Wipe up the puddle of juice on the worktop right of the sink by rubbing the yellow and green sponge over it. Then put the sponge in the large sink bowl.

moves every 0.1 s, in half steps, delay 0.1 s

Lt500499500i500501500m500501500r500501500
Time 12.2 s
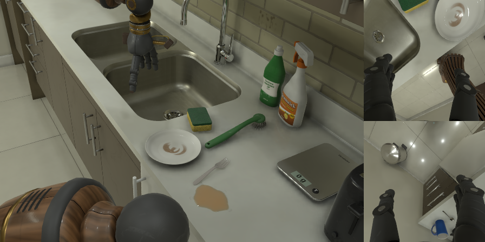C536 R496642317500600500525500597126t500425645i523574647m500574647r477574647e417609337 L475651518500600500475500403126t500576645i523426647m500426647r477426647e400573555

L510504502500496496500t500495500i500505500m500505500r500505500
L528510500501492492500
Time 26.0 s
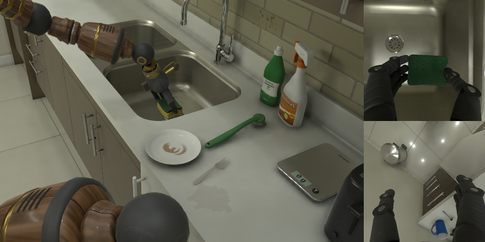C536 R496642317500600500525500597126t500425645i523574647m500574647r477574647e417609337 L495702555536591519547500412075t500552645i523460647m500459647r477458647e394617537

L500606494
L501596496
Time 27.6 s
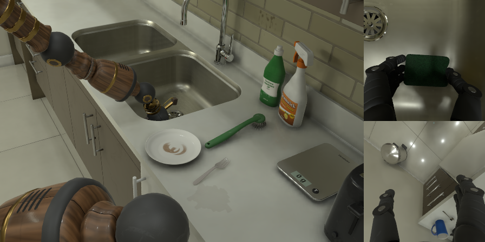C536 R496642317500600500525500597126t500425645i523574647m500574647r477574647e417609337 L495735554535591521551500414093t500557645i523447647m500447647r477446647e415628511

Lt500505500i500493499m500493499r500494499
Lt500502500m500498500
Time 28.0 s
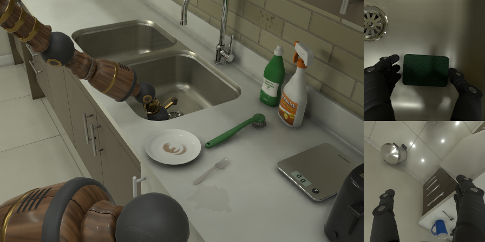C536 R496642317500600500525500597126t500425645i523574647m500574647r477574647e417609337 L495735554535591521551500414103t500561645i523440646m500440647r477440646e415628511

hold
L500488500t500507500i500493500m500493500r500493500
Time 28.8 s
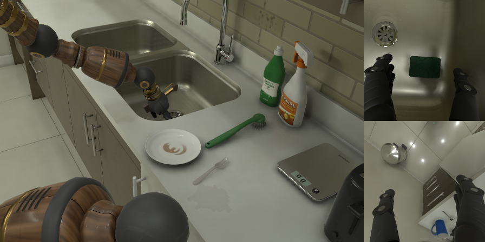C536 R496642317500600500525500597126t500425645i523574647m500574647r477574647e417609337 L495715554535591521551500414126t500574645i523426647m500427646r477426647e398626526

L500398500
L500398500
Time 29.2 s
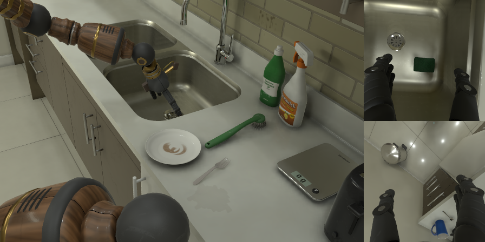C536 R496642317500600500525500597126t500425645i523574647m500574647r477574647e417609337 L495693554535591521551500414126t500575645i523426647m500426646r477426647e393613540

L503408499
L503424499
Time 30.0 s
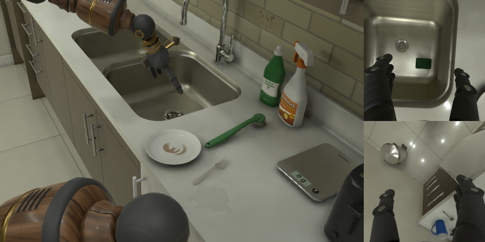C536 R496642317500600500525500597126t500425645i523574647m500574647r477574647e417609337 L495675554535591520551500414126t500575645i523426647m500426646r477426647e393596550

hold
hold
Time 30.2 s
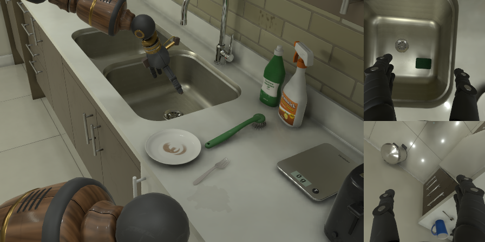C536 R496642317500600500525500597126t500425645i523574647m500574647r477574647e417609337 L495675554535591520551500414126t500575645i523426647m500426646r477426647e393596550

hold
hold
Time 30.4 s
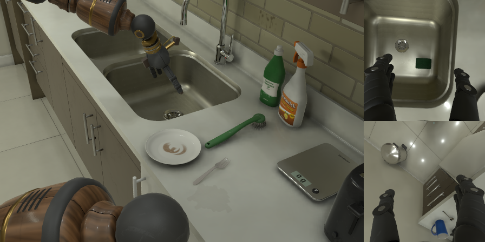C536 R496642317500600500525500597126t500425645i523574647m500574647r477574647e417609337 L495675554535591520551500414126t500575645i523426647m500426646r477426647e393596550

hold
hold
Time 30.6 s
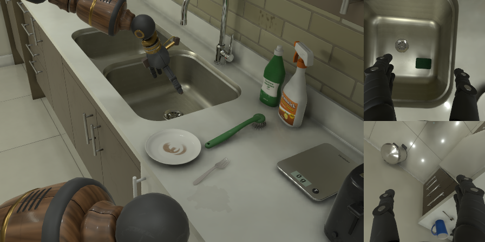C536 R496642317500600500525500597126t500425645i523574647m500574647r477574647e417609337 L495675554535591520551500414126t500575645i523426647m500426646r477426647e393596550

hold
hold
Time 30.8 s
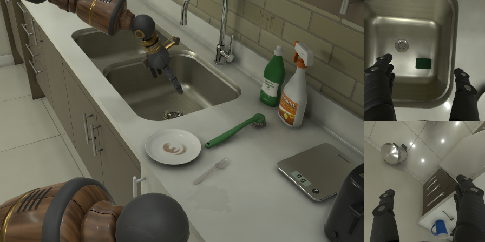C536 R496642317500600500525500597126t500425645i523574647m500574647r477574647e417609337 L495675554535591520551500414126t500575645i523426647m500426646r477426647e393596550

hold
hold
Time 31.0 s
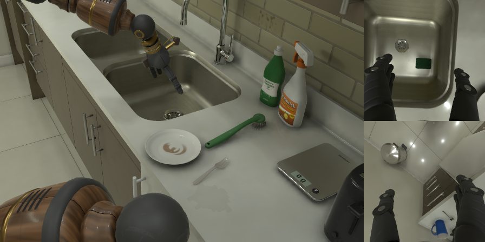C536 R496642317500600500525500597126t500425645i523574647m500574647r477574647e417609337 L495675554535591520551500414126t500575645i523426647m500426646r477426647e393596550

hold
hold
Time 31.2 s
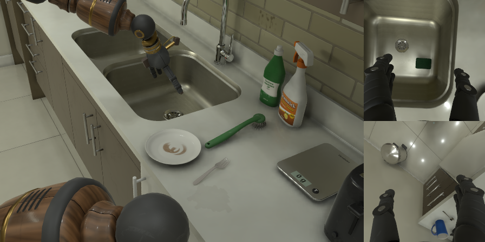C536 R496642317500600500525500597126t500425645i523574647m500574647r477574647e417609337 L495675554535591520551500414126t500575645i523426647m500426646r477426647e393596550

done
